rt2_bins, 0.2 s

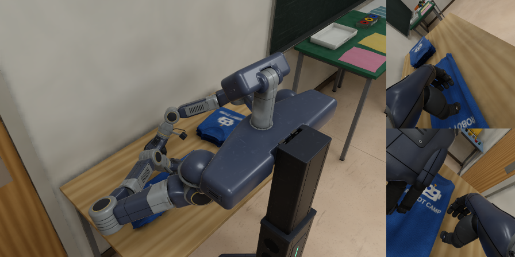R 503 57 101, 0 0 -100, 3 100 0, 42, tips 15 18 124, 21 75 125, 4 75 125, -13 76 122, -28 78 109. L 362 60 101, 0 0 -100, 3 100 0, 41, tips 15 -19 124, 21 -75 126, 4 -75 126, -13 -76 122, -28 -78 109. Base. Camera -410 702 1244, 55 -53 -65, -70 -71 -3

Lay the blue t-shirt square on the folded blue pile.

0 128 128 112 128 128 128 144 128 128 128 128 128 128 128 128 128 128 128 128 128 128 128 128 128 113 128 128 128 145 128 128 128 128 128 128 128 128 128 128 128 128 128 128 128 128 128 128
